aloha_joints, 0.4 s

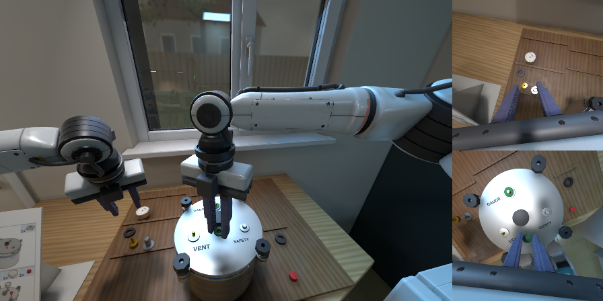R joints 117 14 -97 94 116 -90 -74, 402 -10 215, -1 -1 -100, -47 -88 1, 23. L joints 114 47 -100 112 -98 91 90, 507 246 197, 38 19 -90, 46 -89 0, 43. Torso joints 361. Base. Camera 162 -7 514, 91 -7 -41, -8 -100 0
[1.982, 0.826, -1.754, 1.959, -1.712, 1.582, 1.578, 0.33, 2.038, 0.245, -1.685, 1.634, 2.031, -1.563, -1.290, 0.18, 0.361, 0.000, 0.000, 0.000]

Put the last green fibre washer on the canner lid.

[1.874, 0.878, -1.830, 1.972, -1.827, 1.489, 1.615, 0.33, 1.976, 0.058, -1.639, 1.465, 1.977, -1.580, -1.695, 0.00, 0.361, 0.000, 0.000, 0.000]
